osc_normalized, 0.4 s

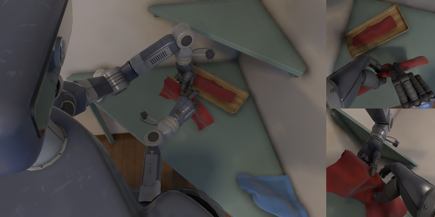R 501 61 126, 85 6 -52, 53 -11 84, 55, tips 15 12 124, 23 82 125, 6 82 125, -10 40 66, -21 39 59. L 509 104 137, -61 -20 -76, -76 -10 64, 9, tips 16 -31 125, 24 -57 126, 7 -55 126, -10 -43 56, -22 -42 51. Base. Camera 59 -212 776, 42 42 -81, 66 -75 -5

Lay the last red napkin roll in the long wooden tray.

[-0.006, -0.001, 0.002, 0.000, 0.000, 0.000, 0.08, -0.001, 0.038, 0.000, 0.000, -0.029, 0.000, 0.000, -0.029, 0.000, 0.000, 0.000, 0.000, 0.000, 0.000, 0.000, 0.000, 0.000, 0.000, 0.000, 0.000, 0.000, 1.00, 0.000, 0.000, 0.000, 0.000, 0.000, 0.000, 0.000, 0.000, 0.000, 0.000, 0.000, 0.000, 0.000, 0.000, 0.000, 0.000, 0.000, 0.000]
